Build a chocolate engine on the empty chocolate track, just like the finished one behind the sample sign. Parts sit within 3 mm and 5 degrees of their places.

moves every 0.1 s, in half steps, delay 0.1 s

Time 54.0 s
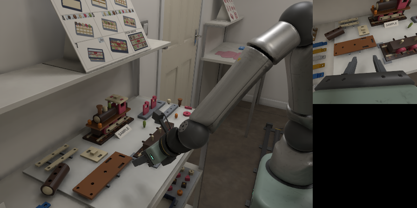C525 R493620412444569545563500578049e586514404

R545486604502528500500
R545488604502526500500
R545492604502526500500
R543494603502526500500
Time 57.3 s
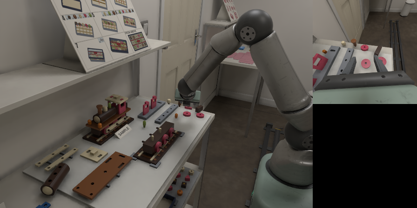C525 R544626529517564575598500478054e570522435

hold
R500512502
R501526504
R502546509
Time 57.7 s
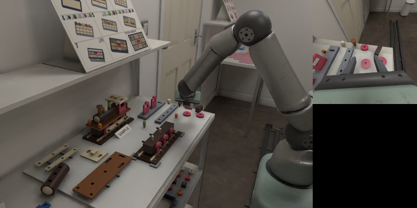C525 R544628530517564575598500478054e569522435

R503558511
R502556509500502500500
R501542506
R501524504
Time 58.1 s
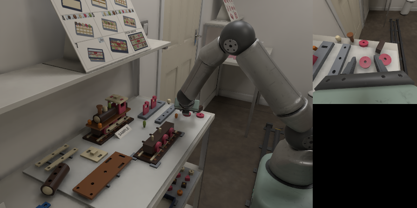C525 R545639532517564574597500477054e560530437

R502512500
hold
hold
hold
R500500500500500500479
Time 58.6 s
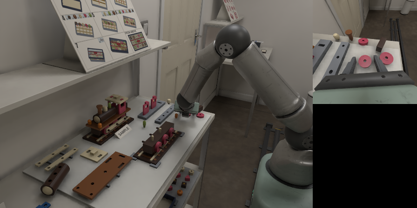C525 R545642532517564574597500477054e557533437

hold
hold
hold
hold
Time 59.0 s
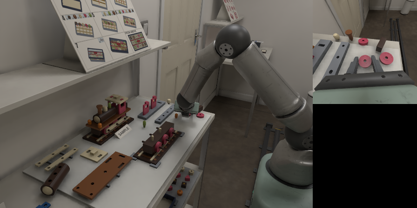C525 R545642532517564574597500477039e557533437

hold
hold
R500494500
R500484500500498500500
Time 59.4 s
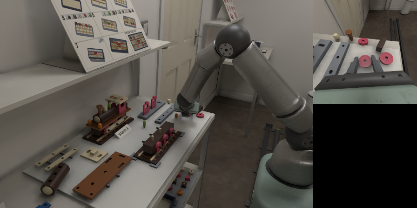C525 R545641532517564574597500477039e557533437

R496468499496496501500
R489456495491492502500
R479458486483484502500
R468464478477476501500
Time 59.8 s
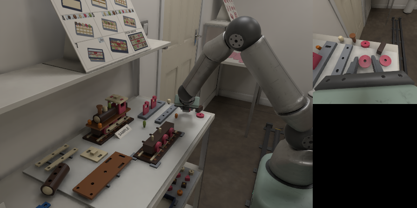C525 R543634531513568572598500482039e564527437

R462470470473472500500
R458476463473472500500
R453480457475472500500
R450486453476470498500
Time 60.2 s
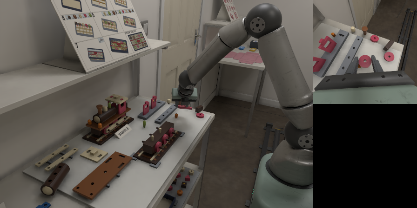C525 R536628525501579561600498500039e579518442

R449492448476470496500
R448494444477470494500
R445498439477468494500
R445500437477468492500
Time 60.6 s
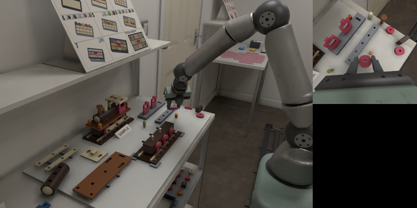C525 R523626512491590543597497526039e585516446

R446504435478470490500
R444506433478472490500
R445510431478472490500
R445512429478470488500
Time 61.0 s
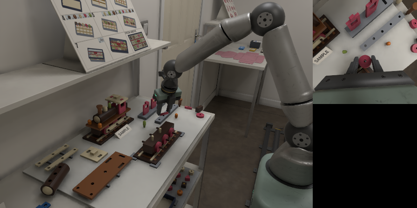C525 R511626498489596525588497547039e584517450

R449512430479472486500e471526528
R451514430479474485500
R453514433477474484500
R455516433478476482500
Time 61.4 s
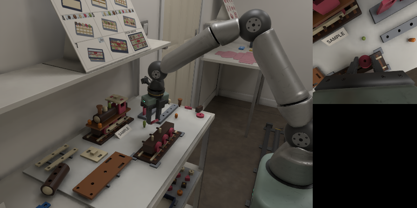C525 R501629484495599510577497563039e578523455

R461516439478478480500
R465516442479478478500
R470516447477480476500
R477516453478482474500
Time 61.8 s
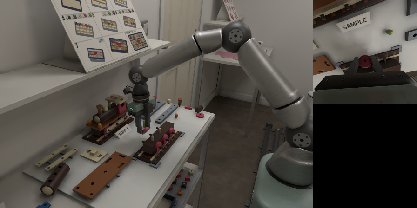C525 R492632469513599492563499578039e566533459

R481514460480484474500
R486512464480486472500
R491510469480488470500
R494510476480490470500
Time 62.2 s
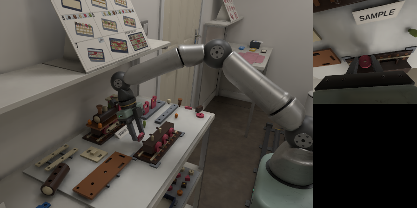C525 R488635460534592479553500585039e553548461

R498506483482492471500
R503504488486492474500
R504502493490494481500
R501502494493498488500
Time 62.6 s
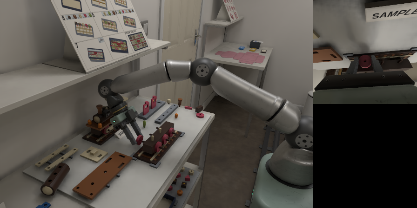C525 R488636456553580471547500588039e543564460

R500502498496500493500
hold
hold
hold
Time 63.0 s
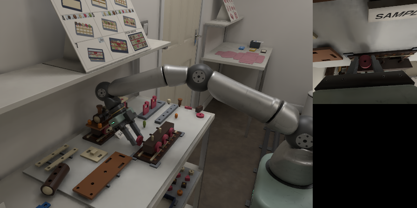C525 R488637456557576470547500588039e541569459

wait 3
R502500500
R504500499
R507500498502498500500
R509500496
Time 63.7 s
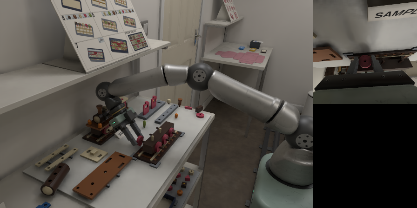C525 R488637456557577470547500588039e541568459

R509500496500500502500
R509500496
R514500493
R519500490
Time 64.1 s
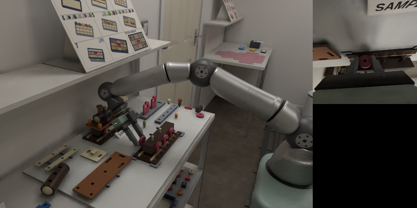C525 R490637455556577470547500589039e543565460

R519500490
R516500492
R510500494
R505500497
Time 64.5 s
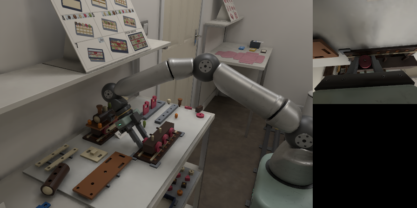C525 R494637453556577470546500589039e545560460

hold
hold
hold
R500500500500500500510
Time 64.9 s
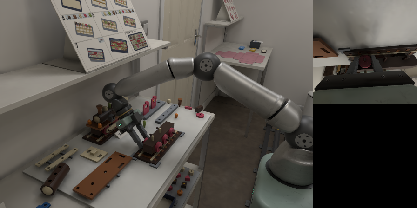C525 R495637453556577470546500589039e546559460

hold
hold
hold
hold
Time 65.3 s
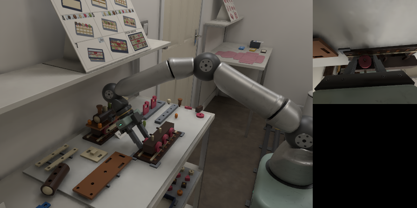C525 R495637453556577470546500589049e546559460

hold
R498494501
R495486503
R491476504
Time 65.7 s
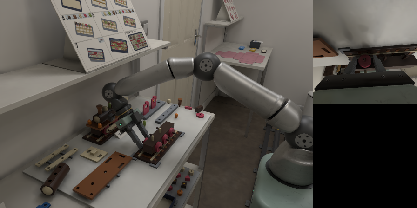C525 R494636453556577470546500589049e546559460

R489466503
R508458494497498495500e506490501
R533454483494496490500
R565458479492496492500
